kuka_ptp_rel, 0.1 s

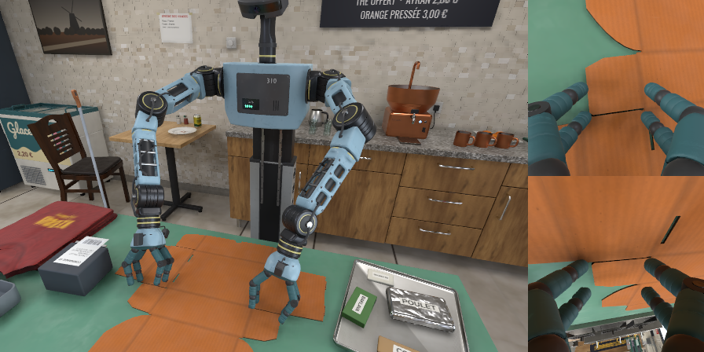R joints 78 22 -128 58 82 -18 -40, 643 -169 810, 50 20 -84, -11 98 17, 58, tips 18 -37 131, 19 38 131, -19 38 131, -19 -38 131. L joints 79 22 -128 58 83 -18 140, 643 166 810, 50 -20 -84, -11 -98 16, 59, tips 19 38 131, 19 -37 131, -19 -37 130, -19 38 131. Torso joints 773. Base. Camera 1094 264 1364, -88 -23 -41, -26 97 2

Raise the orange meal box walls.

R: PTP_REL {A1 -1.35, A2 3.45, A3 3.16, A4 5.00, A5 -7.84, A6 -2.74, A7 4.60}
R: GRIP(60.4)
L: PTP_REL {A1 -1.51, A2 3.42, A3 3.42, A4 4.92, A5 -7.84, A6 -2.91, A7 4.43}
L: GRIP(59.2)
